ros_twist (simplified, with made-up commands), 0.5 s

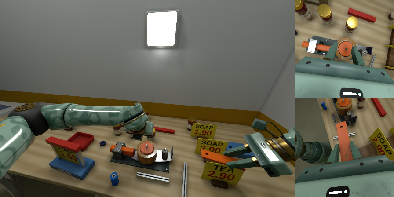R 463 -225 1009, 13 69 -71, 98 -18 1, 33. L 547 106 988, 53 -1 -85, -1 -100 1, 43. Base. Camera 177 16 1357, 89 16 -42, 18 -98 0

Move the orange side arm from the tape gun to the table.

right_twist: {linear: {x: -0.066, y: -0.190, z: -0.109}, angular: {x: -0.01, y: 0.00, z: -0.13}}
right_gripper: {position: 0.023}
left_twist: {linear: {x: -0.025, y: -0.184, z: -0.076}, angular: {x: -0.01, y: -0.35, z: 0.01}}
left_gripper: {position: 0.043}
cmd_vel: {linear: {x: 0.000, y: 0.000}, angular: {z: 0.000}}
